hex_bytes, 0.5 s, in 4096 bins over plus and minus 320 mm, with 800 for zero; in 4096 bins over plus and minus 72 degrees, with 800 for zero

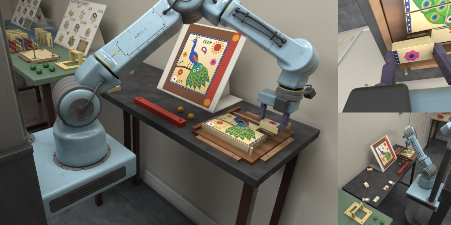R 330 374 693, 0 100 1, -68 -1 73, 55. Base. Camera 443, 2 45 90, 100 -4 0

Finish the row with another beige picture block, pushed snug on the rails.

7FA7DB8368008008005FE800800800
